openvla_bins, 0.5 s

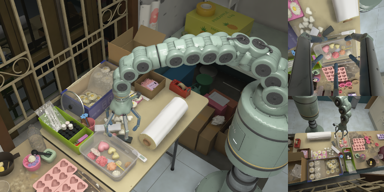R -101 146 1349, -5 72 70, -27 66 -70, 100, tips 0 -56 192, 53 -17 192, 33 45 191, -33 45 191, -53 -17 192. Camera 1977, 2 -71 -70

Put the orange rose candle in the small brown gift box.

119 158 131 129 136 138 140 128 128 128 128 128 128 128 128 128 128 128 128 128 128 128
